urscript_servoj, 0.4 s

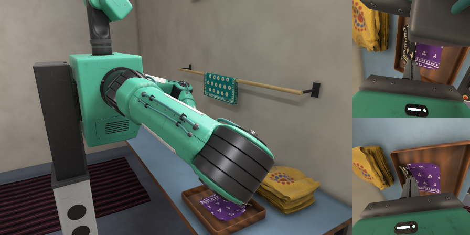R joints 43 84 -86 135 28 -48 -17, 394 -348 103, 45 12 -88, -89 1 -46, 2. L joints 75 -18 -111 92 47 -81 28, 394 -252 104, 45 -12 -89, -89 2 -45, 2. Torso joints 737. Base. Camera -109 -902 637, 43 85 -31, 89 -46 -3
servoj([0.7537, 1.4687, -1.4960, 2.3616, 0.4815, -0.8299, -0.2911]) # right
rq_move(250) # right
servoj([1.3061, -0.3184, -1.9373, 1.6001, 0.8202, -1.4117, 0.4887]) # left
rq_move(250) # left
set_torso([0.737])
set_base([0.000, 0.000, 0.0000])

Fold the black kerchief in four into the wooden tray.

servoj([0.6183, 1.4620, -1.5631, 2.3569, 0.0841, -0.7849, -0.0446]) # right
rq_move(255) # right
servoj([1.1427, -0.3311, -1.9693, 1.6000, 0.6003, -1.5210, 0.5147]) # left
rq_move(255) # left
set_torso([0.736])
